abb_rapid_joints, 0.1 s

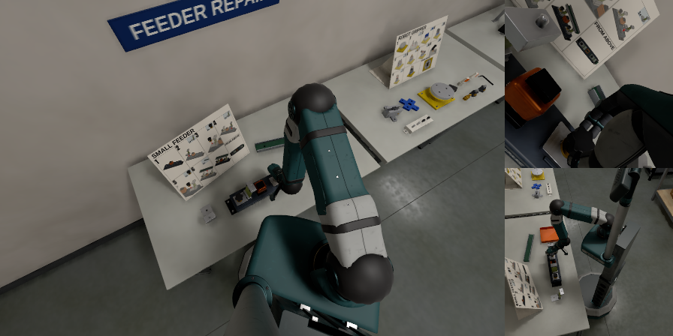R joints -31 69 125 -53 -21, 401 210 948, 17 -15 -97, 67 74 0, 30, tips 15 22 124, 21 66 125, 4 66 125. Torso joints 936. Base. Head 19 65. Camera -2 193 1866, 41 14 -90, 32 -95 0
MoveAbsJ [-31.3,68.8,125.0,-52.8,-20.9], vmax, fine, tool0;
g_MoveTo 29.7;
Set_thumb [15.2,21.7,124.1];
Set_index [21.5,66.4,125.0];
Set_middle [4.2,66.5,125.1];
Set_torso [936.3];
Set_base [0.0,0.0,0.0];
Set_head [18.7,64.7];

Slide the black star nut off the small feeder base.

MoveAbsJ [-29.8,68.5,128.8,-55.9,-18.2], vmax, fine, tool0;
g_MoveTo 15.2;
Set_thumb [16.6,39.7,120.1];
Set_index [20.7,55.0,121.9];
Set_middle [4.6,59.2,122.4];
